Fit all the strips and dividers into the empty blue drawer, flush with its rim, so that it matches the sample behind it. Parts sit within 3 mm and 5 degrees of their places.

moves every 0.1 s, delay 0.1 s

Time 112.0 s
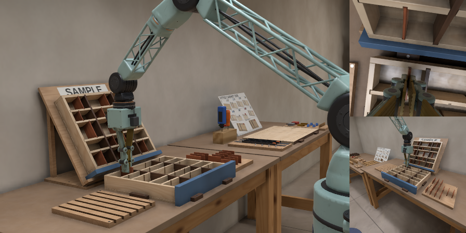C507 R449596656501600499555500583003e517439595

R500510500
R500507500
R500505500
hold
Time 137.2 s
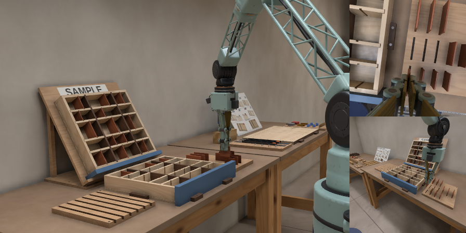C507 R553585702500600500555500583003e580421619

R460499476500500500500
R454500472
R453500470
R453500470
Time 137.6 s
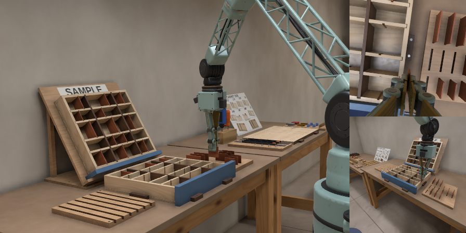C507 R537584692501600501556499583003e570419613

R453500470
R452500471
R453500471
R453500471
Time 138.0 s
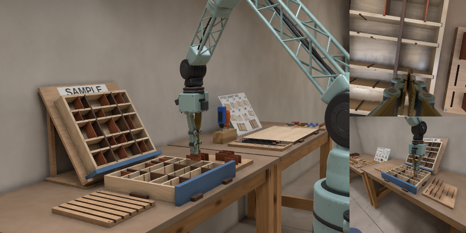C507 R517584679501600501556499583003e558417606

R452500471
R452500471
R453500470
R453500470
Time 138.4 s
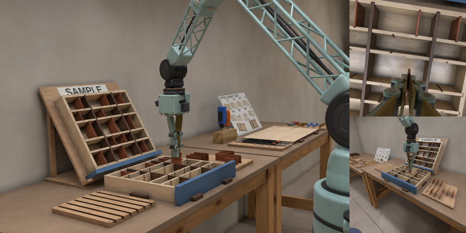C507 R496584666501600501556499583003e547417598

R452500470
R452500470
R453501471
R457500473
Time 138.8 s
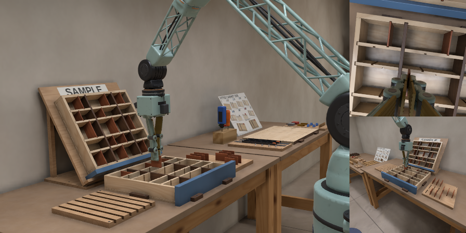C507 R476584653501600501556499583003e535419590

R462501477
R470501482
R479503487
R488504493
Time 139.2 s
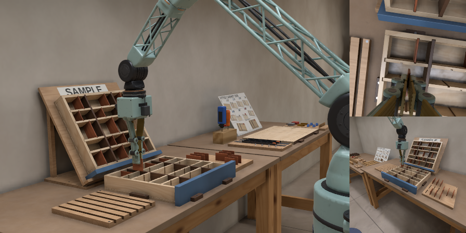C507 R460584642502600501555499583003e526422584

R495505497
R499506499
R500506500
R500505500
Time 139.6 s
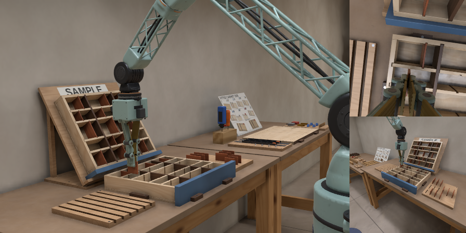C507 R456586640500600500555500583003e524423584

R500505500
R500505500
R500505501
R500503500
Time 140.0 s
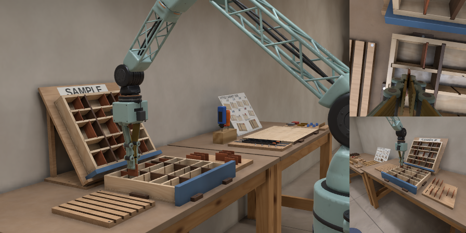C507 R456589640500600500555500583003e523424584

R500501500
hold
hold
R500504500
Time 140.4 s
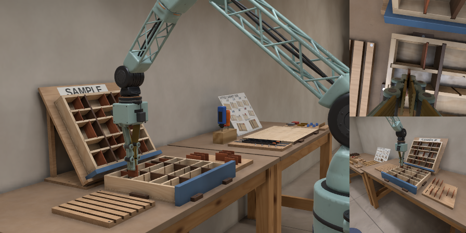C507 R456590640500600500555500583003e523425585

R500510500
R500518500
R500522500
R500522500
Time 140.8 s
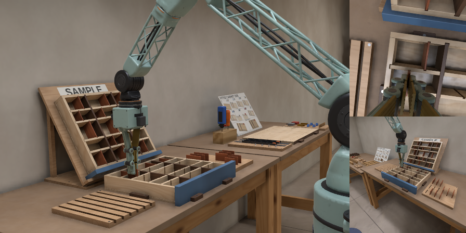C507 R456595640501600500555500583003e521427586

R500517500
R500510500
R500505500
hold
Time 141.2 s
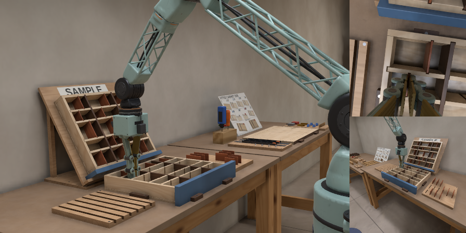C507 R456601640500600500555500583003e519431588

hold
R500503500500500500510
hold
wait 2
R500497500
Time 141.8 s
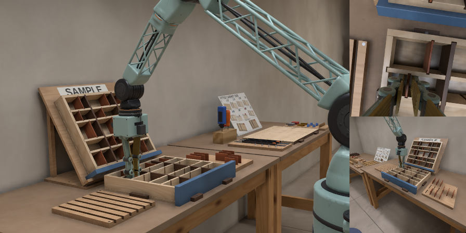C507 R456602640501600500555500583016e518432588

R500493500
R501485500
R501476500
R503475502
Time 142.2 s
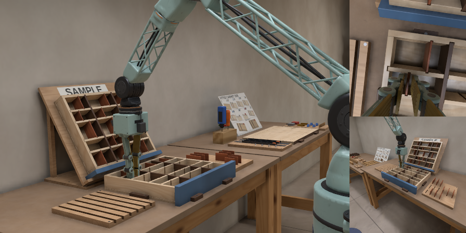C507 R456598640500600500555500583016e520430587

R507481505
R517491511
R529497519
R538499525
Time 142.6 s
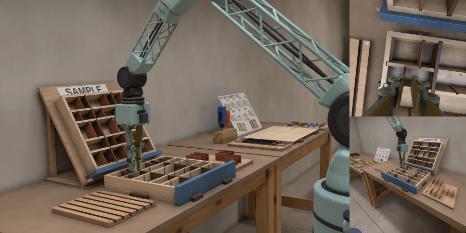C507 R460590643500600500556500583016e524425586

R542500529
R545500530
R546500530
R545500530
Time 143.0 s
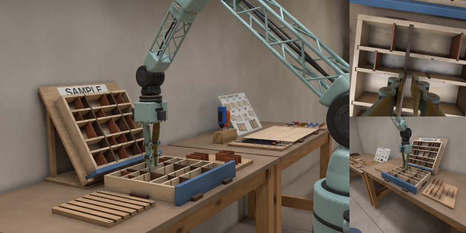C507 R477590655500600499555501583016e535422594

R545500530
R546500530
R546500530
R545500530
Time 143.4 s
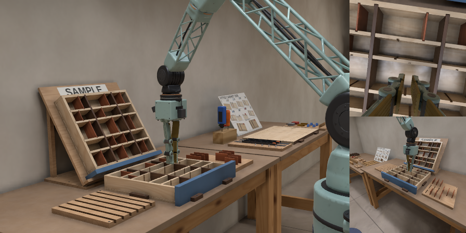C507 R497590668499600499555501583016e546421602

R545500530
R546500530
R546500530
R546500530
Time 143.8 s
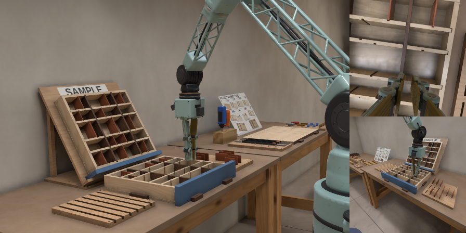C507 R516590681499600499555501583016e558422610

R545500530
R545500530
R545501530
R544502530
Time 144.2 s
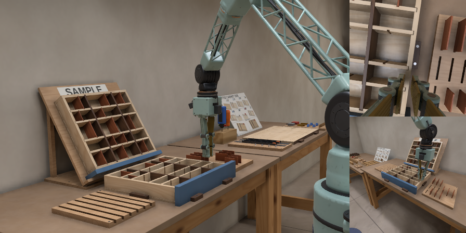C507 R536590695499600499555501583016e570423618

R543502529
R538504525
R530506520
R519506513
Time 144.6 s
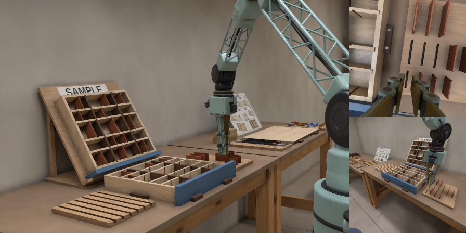C507 R554591707499600499555502583016e580427625

R510503507
R504501502
hold
hold
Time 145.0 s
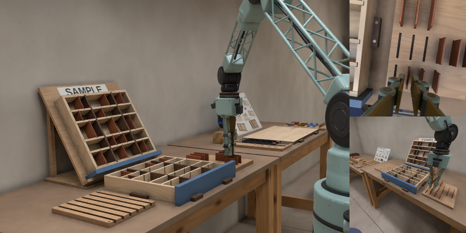C507 R559593711500600499555501583016e583429628

hold
hold
R500506500
R500513500
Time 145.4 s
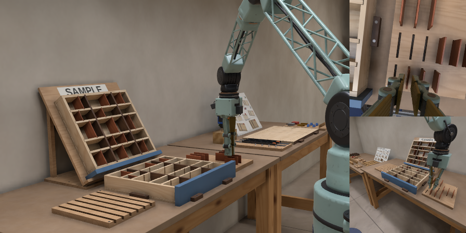C507 R559593711500600500555500583016e583429627

R500519501
R500519500
R500514500
R500507500
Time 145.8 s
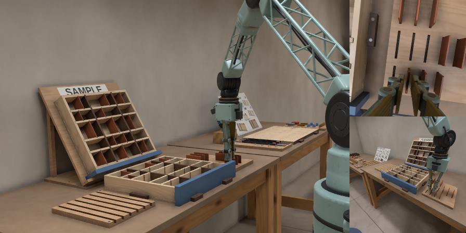C507 R559600711500600499555500583016e582433630

hold
hold
hold
R500500500500500500484
hold
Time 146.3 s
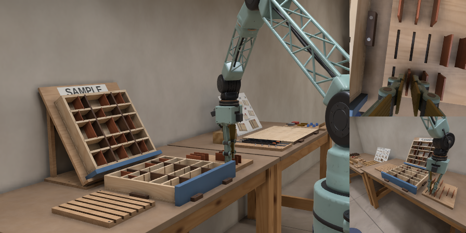C507 R559601711500600500555500583016e582434631

hold
hold
hold
hold
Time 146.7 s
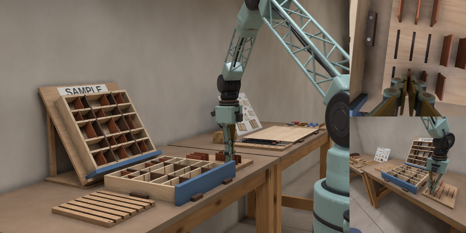C507 R559601711500600500555500583003e582434631

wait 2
R500497500
R500492500
R500481500
R500472500
R499467499
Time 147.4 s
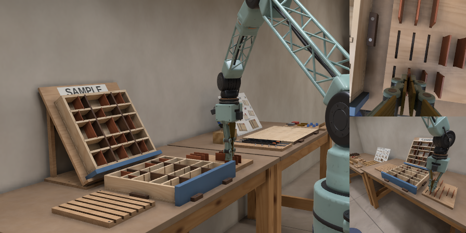C507 R559598711500600500555500583003e582431629

R497469499
R489478495
R480489490
R467497484
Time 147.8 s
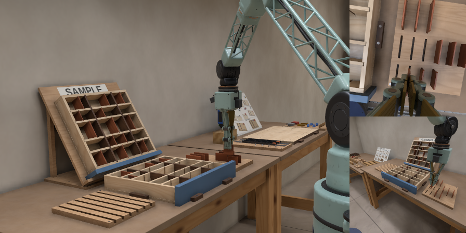C507 R558585710500600500556500583003e583424623

R456499479500500500500
R450500476
R449500475
R449500475
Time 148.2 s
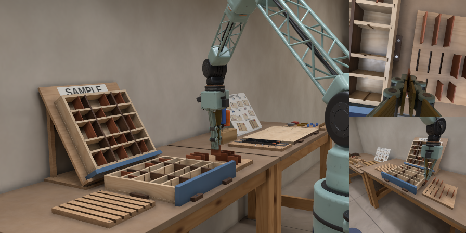C507 R540584702501600501556499583003e573422618

R449500475
R449500475
R449500475
R449500475
